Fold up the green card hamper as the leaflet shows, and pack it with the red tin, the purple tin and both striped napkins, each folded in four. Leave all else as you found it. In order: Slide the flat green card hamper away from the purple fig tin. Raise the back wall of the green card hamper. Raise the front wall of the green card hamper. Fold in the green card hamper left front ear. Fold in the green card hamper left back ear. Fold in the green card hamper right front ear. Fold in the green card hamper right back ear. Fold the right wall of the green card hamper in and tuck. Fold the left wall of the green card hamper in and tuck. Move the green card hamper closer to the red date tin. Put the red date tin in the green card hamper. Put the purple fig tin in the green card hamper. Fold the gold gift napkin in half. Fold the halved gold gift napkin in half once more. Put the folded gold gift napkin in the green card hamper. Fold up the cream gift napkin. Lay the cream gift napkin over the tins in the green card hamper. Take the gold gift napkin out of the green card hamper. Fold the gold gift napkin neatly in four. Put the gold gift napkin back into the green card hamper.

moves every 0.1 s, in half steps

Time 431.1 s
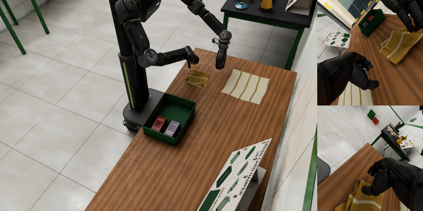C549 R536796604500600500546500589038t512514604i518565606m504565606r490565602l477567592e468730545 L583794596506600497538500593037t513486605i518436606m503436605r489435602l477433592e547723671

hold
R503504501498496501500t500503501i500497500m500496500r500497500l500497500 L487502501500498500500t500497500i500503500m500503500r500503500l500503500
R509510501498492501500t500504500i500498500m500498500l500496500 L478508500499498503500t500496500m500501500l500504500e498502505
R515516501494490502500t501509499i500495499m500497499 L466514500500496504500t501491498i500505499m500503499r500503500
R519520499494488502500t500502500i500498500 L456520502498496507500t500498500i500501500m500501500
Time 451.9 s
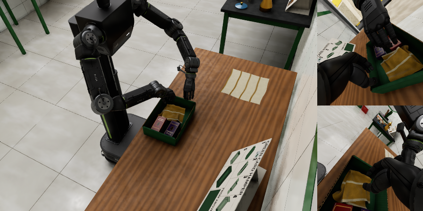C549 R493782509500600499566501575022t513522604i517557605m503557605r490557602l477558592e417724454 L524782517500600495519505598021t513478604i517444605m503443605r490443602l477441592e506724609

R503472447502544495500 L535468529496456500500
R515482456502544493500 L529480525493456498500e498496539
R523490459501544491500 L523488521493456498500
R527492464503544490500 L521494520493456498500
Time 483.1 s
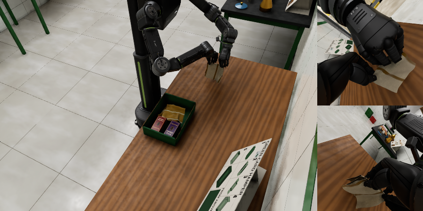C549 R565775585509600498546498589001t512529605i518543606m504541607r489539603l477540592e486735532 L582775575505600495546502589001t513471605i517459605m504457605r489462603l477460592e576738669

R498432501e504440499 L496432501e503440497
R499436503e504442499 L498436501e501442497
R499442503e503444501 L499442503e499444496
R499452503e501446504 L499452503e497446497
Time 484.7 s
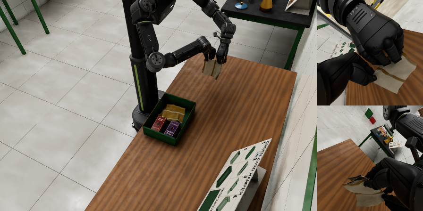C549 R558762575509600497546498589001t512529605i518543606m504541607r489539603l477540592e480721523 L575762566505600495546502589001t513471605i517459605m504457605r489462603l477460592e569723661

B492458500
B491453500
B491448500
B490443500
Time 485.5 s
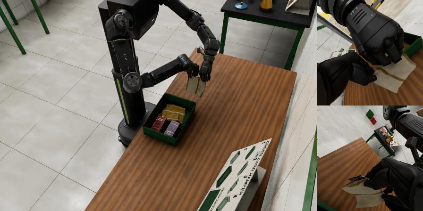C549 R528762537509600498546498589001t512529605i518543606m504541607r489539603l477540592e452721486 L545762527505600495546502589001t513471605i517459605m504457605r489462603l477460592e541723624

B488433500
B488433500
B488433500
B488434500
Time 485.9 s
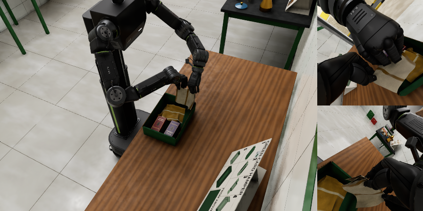C549 R510762514509600498546498589001t512529605i518543606m504541607r489539603l477540592e434721463 L527762504505600495546502589001t513471605i517459605m504457605r489462603l477460592e523723601

B489436500
B489439499
B490442499
B490446500
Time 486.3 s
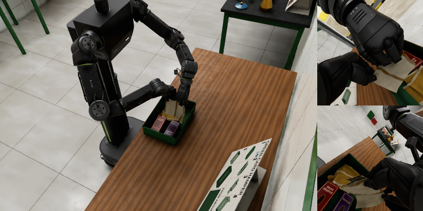C549 R494762493509600498546498589001t512529605i518543606m504541607r489539603l477540592e418721442 L511762483505600495546502589001t513471605i517459605m504457605r489462603l477460592e507723579

B491451500
B492456500
B493461500
B494467500
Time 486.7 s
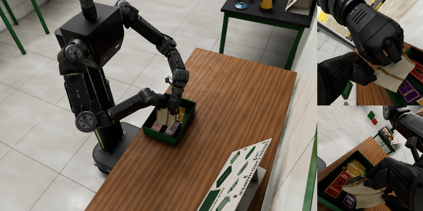C549 R483762478509600498546498589001t512529605i518543606m504541607r489539603l477540592e406721427 L500762469505600495546502589001t513471605i517459605m504457605r489462603l477460592e495723564

B496474500
B497480500
B498486500
hold
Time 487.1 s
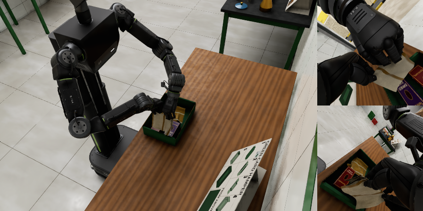C549 R478762472509600498546498589001t512529605i518543606m504541607r489539603l477540592e400721419 L496762462505600495546502589001t513471605i517459605m504457605r489462603l477460592e490723557

hold
hold
hold
hold
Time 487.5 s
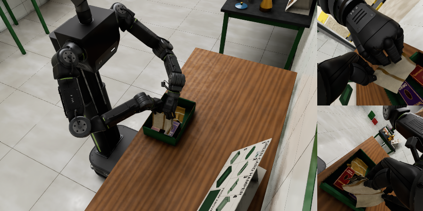C549 R479762473509600498546498589001t512529605i518543606m504541607r489539603l477540592e400721419 L496762463505600495546502589001t513471605i517459605m504457605r489462603l477460592e489723556

hold
hold
hold
hold
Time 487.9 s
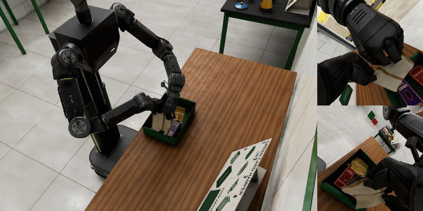C549 R479762472509600498546498589001t512529605i518543606m504541607r489539603l477540592e400721419 L496762462505600495546502589001t513471605i517459605m504457605r489462603l477460592e489723556

hold
hold
hold
hold
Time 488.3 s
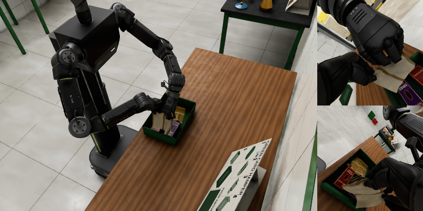C549 R479762472509600498546498589001t512529605i518543606m504541607r489539603l477540592e400721419 L496762463505600495546502589001t513471605i517459605m504457605r489462603l477460592e489723556

hold
hold
hold
hold
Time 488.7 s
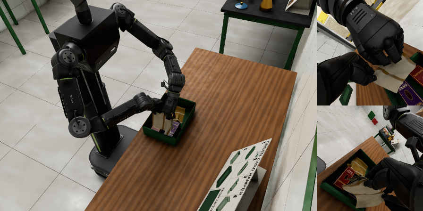C549 R479762472509600498546498589001t512529605i518543606m504541607r489539603l477540592e400721419 L496762463505600495546502589001t513471605i517459605m504457605r489462603l477460592e489723556

hold
hold
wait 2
R490504495 L490504495
R483510489 L482508488
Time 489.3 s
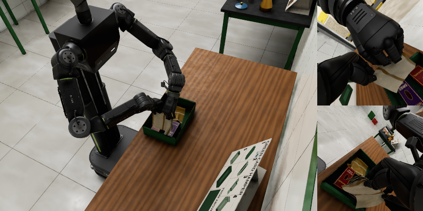C549 R478762472509600498546498589001t512529605i518543606m504541607r489539603l477540592e400721419 L496762462505600495546502589001t513471605i517459605m504457605r489462603l477460592e489723556

R473516480 L473516480
R467520476 L468520474
R466524472 L466524472
R467530474 L466528472
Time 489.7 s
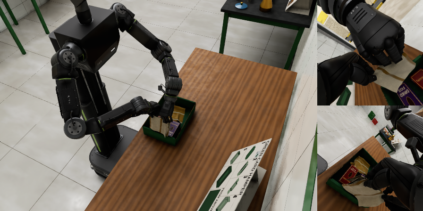C549 R474765468509600498546498589001t512529605i518543606m504541607r489539603l477540592e394720417 L491765459505600495546502589001t513471605i517459605m504457605r489462603l477460592e487725553

R473538480 L473536480
R483544489 L484544491
R497544508496500501500 L497544508498500501500
R509540522 L507540523496500500500i500505498
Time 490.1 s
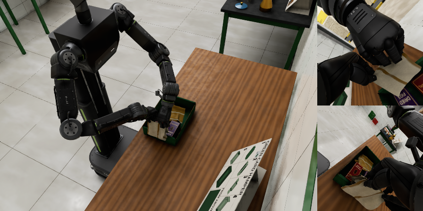C549 R471772466509600498546498589001t512529605i518543606m504541607r489539603l477540592e391721417 L488772456505600495546502589001t513471604i517459605m504457605r489462603l477460592e484727550

R516534537494500502500 L516534537494500500500
R519530544494500502500 L519530544494500502500
R520526546494500502500 L522526545494500502500m500504499
R520526546494500502500 L520528546494500502500
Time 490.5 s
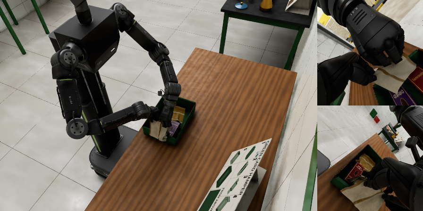C549 R474777471507600495546501589001t512529605i518543606m504541606r489539603l477540592e395725421 L491777462504600492546505589001t513471605i517459605m504457605r489462603l477460592e484729556

R520526546493500503500 L522528545493500503500
R520528546493500503500 L519530544493500505500t501487496
R522528545493500503500 L522530545493500505500
R521530543493500503500 L521530543493500505500
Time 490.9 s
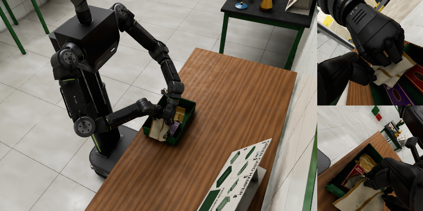C549 R477782478505599491546505589001t512529605i518543606m504541606r489539603l477540592e401729426 L494782468502599489546509589000t513472605i517459605m504458606r489462603l477460592e483731562

R518532542491500504500 L519532544493500503500
R518532540491500504500 L518532542493500503500
R517536538493500503500 L518536540493500503500
R517536538493500503500 L517538538493500503500
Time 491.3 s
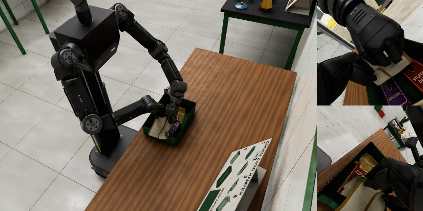C549 R481787484503599487545510588000t512529605i518543606m504541606r489539603l477540592e407732432 L498787475500599485545514588000t513472605i517459605m504458606r489462603l477460592e482733568

R517538538493500503500 L517540538493500503500
R516538537493500503500 L516540537493500503500
R516538537493500503500 L516540535493500505500
R516538535493500503500 L515538533493498505500
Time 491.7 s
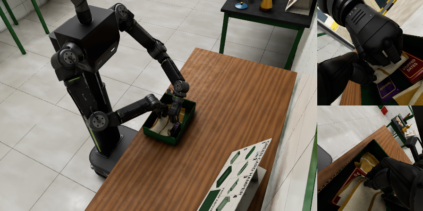C549 R484794490501599483545515588000t512529605i518543606m504541606r489539603l477540592e412734439 L500794480498598481545518587001t513472605i517459605m504458606r489462603l477460592e480735570

R512538532494500502500 L514538531
R511536528494500502500 L511536530496500501500
R509530524 L509532524496500501500
R508524521496500501500 L508526521
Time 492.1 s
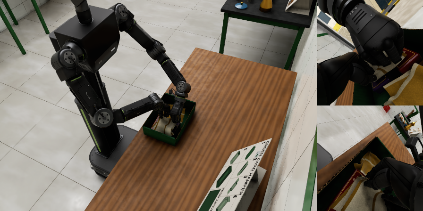C549 R486800495499598480545518588000t512529605i518543606m504541606r489539603l477540592e416736445 L503800485496597478545521587000t513472605i517459605m504458606r489462603l477460592e478736571

R503516514 L505516513
R501508508
L499502503499500498500
hold
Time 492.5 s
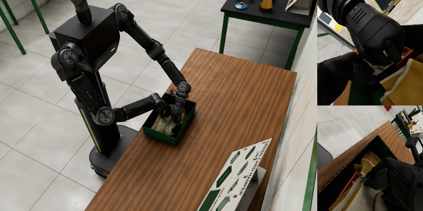C549 R487802496499598479545520587000t512529605i518543606m504541606r489539603l477540592e417736447 L504802486496597477544522587001t513472605i517459605m504458606r489462603l477460592e478737571

L498500501
L498500501500500500500
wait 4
R497500499 L497498499
hold
hold
R499496503t502513496i499495498m500497498r500502500l499502500 L499494503t500489497i500503499m500501499r500498500l499498500
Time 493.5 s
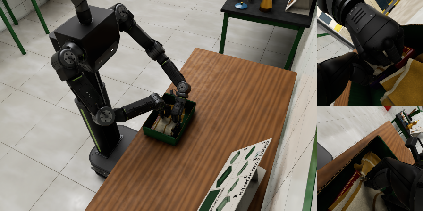C549 R487802496499598479545519587000t512529605i518543606m504541606r489539603l477540592e417736447 L504802486496597477544522587001t513472605i517459605m504458606r489462603l477460592e478737571

R500490504t501503498i500505500m499507499r499510501l498508501 L500490504t500498499i500493501m500493500r500492500l498492501
R503484507501500497500t501492499i500515500m500515500r499518501l498518501 L501486508502500499500t499509500i500483501m500484500r498480501l498480501
R503480507503500497500t501487500i500518500m500516500r500521500l501522500 L501480508504500499500t499513500i500480500m500482500r500481500l501481500
R500474506507500495500t500487500i500515499m501514499l502515499 L502474506506500498500i500484499r501488499l501487499
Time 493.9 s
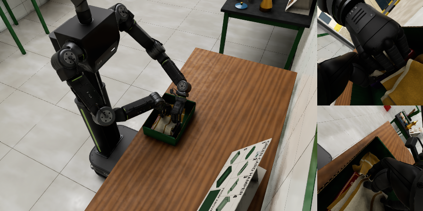C549 R487800497499598479545519587018t513523605i518555606m503553606r488555603l475557593e417736447 L504800487496597478544522587020t513478605i517446606m503444606r488445603l475444593e478736572

R500468504509500496500i500507499m500509499r501508499 L500468504509500495500r501492499l501493499
R498464501511500496500i500502500l501502499 L499464503509500495500l500495499
R497460499511500496500 L499460503510500494500
R497452497512504493500l500501500 L505452509513498495500e527476520
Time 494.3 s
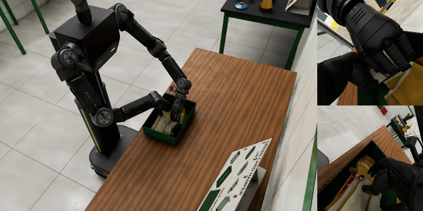C549 R487795498502599485545513588033t512516604i518562605m503562605r489563602l477564592e416736444 L504795488499598482545516588033t512484605i518437606m503438606r489438602l477436592e480735575

R497444499515508494500 L510444515513492495500e530472527
R499444498515520494500 L524446529510482498500
R502450499515530499500 L536452544507474502500
R502460499511538502500 L547460555504466505500
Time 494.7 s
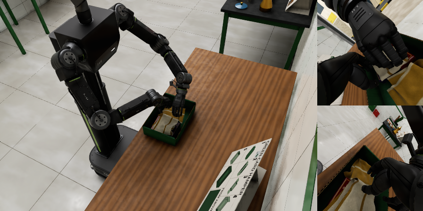C549 R488787497504600492553505585034t512516604i517562606m503562605r489563602l477565592e413735441 L508787492502599489538510592034t512484605i518437606m503438606r489437602l477435591e484731581

R504466499511540502500 L551466560502462506500
R504468499510542503500 L553470561502460506500
R506470498509542501500 L556470562502460506500
R506476500509542501500 L554470563502460506500
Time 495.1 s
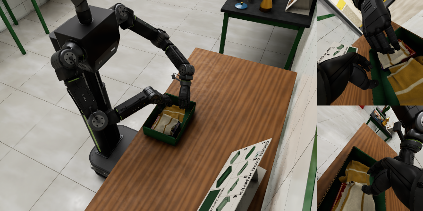C549 R488781497501600497571501571034t512516604i517562606m503562605r489563602l477565592e410737442 L517782501501600490518509598034t512484605i518437606m503438606r489437602l477435591e485728590

R511482502506542500500 L552472562500460504500
R517488504505542496500 L547478561499460503500
R521494505502544495500 L542482559498458501500
R522496507502544493500 L536488559497458499500
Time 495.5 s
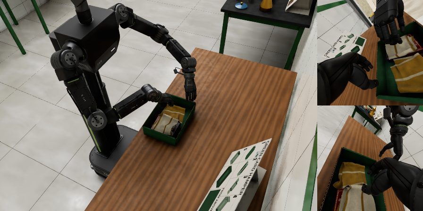C549 R491779498502600500585498552034t512516604i517562606m503562605r489563602l477565592e408740445 L525778511501600490495510599034t512484605i518437606m503438606r489437602l477435591e484725599

R522498507502544493500 L530492557495456498500
R522498507500542494500 L528494556495456498500
R524498506499542492500 L526494556495456498500
R523500504499542492500 L528494556495456498500
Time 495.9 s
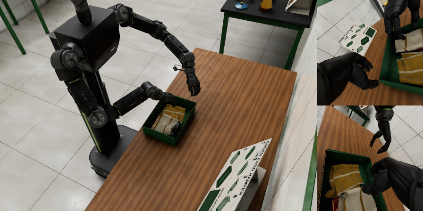C549 R495779499505600500595495531034t512516604i517562606m503562605r489563602l477565592e407744453 L530777520504599488471512595034t512484605i518437606m503438606r489437602l477435591e480724607

R524500506501544491500 L527494554494456496500
R524498506502544493500 L525494555494456496500
R522498507502542493500 L525494555494456496500
R521498505500542494500 L525494555495458498500
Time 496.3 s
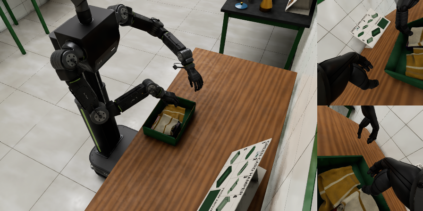C549 R499779500508600500599492507034t512516604i517562606m503562605r489563602l477565592e407746461 L535776529509599487449516585034t512484605i518437606m503438606r489437602l477435591e476723613

R521500505500540494500e511506551 L526496552495458498500
R519500505500538494500e514504548 L525496548497460497500
R519500505500536494500 L522496545497462497500
R517498504500532494500 L519496538497468497500
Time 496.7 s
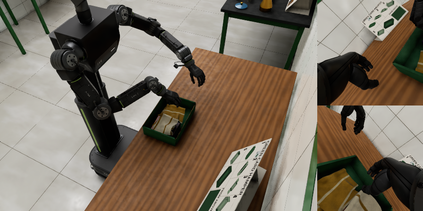C549 R503779501511599498598489486034t512516604i517562606m503562605r489563602l477565592e409747469 L540776537513598486432519571034t512484605i518437606m503438606r489437602l477435591e471725616

R512498504500526494500 L515496533497472497500
R510498503500522496500e513496523 L511498528499478496500
R507498502501516497500e515494511 L508498521499482498500
R504498500499510498500 L505496513
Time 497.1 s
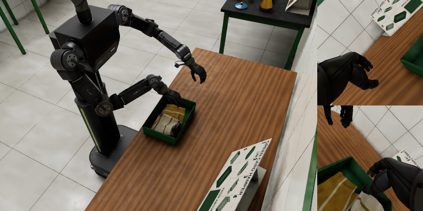C549 R506779501513599496595486473034t512516604i517562606m503562605r489563602l477565592e410747473 L542776542516598487423521561034t512484605i518437606m503438606r489437602l477435591e468727617

hold
hold
hold
hold
hold
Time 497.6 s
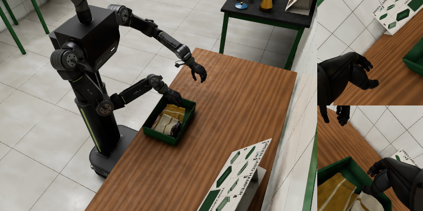C549 R506779501513599496595486471034t512516604i517562606m503562605r489563602l477565592e411747474 L543775543516598487422521559034t512484605i518437606m503438606r489437602l477435591e467727617

hold
hold
L497498497
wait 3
R497502499498494501500t500502500i500498500m500498500r500498500l500498500
R499504498496486500500t501505500i500497500m500499500
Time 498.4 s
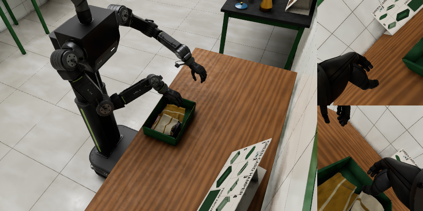C549 R506779501513599496595486472033t512516604i517562606m503562605r489563602l477564592e411747474 L543775543516598487422521559034t512484605i518437606m503438606r489437602l477435591e467727617

R502508499494476500500t500502500i500499500m500498500
R502510499492468501500m500499500
R504510499491464499500
R504512500489460500500
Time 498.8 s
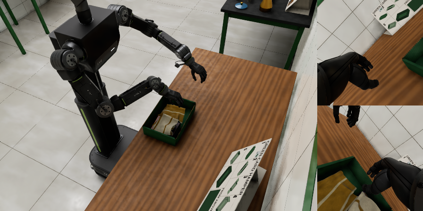C549 R507781501514599493598485487029t513519604i517561606m503560605r489561602l477563592e412746470 L543775543516598487422521559034t512484605i518437606m503438606r489437602l477435591e467727617

R504512500489458500500
R504512500489458500500
R504512499490456502500
R504512499490456502500
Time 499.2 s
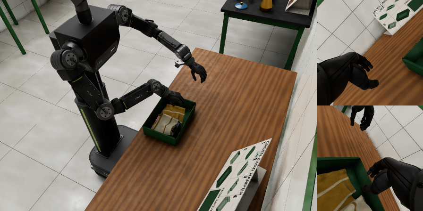C549 R508783502515598490598486511029t512519604i517561606m503560605r489561602l477563592e414744464 L543775543516598487422521559034t512484605i518437606m503438606r489437602l477435591e467727617

R504512499489456500500
R504514500489458500500e525476458
R504512500489458500500
R504514500490458502500
